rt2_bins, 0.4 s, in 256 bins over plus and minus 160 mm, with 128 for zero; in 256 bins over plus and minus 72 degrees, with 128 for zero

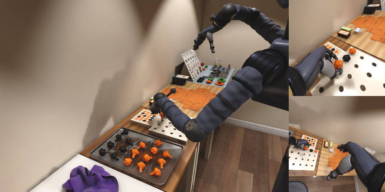R 440 34 476, 0 0 -100, 100 0 0, 96, tips 15 -12 123, 21 106 124, 4 106 125, -13 107 122, -28 104 102. L 568 207 75, -7 -43 -90, -99 17 0, 21, tips 15 -22 124, 15 -71 125, 6 -44 65, -10 -42 58, -21 -41 53. Base. Camera -187 1017 673, 69 -60 -40, -66 -75 1

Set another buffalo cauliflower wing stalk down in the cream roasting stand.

0 128 128 128 128 128 128 0 128 128 128 128 128 128 128 128 128 128 128 128 128 128 128 127 128 124 127 128 128 241 128 128 128 128 128 128 128 128 129 128 128 128 128 129 129 128 128 128
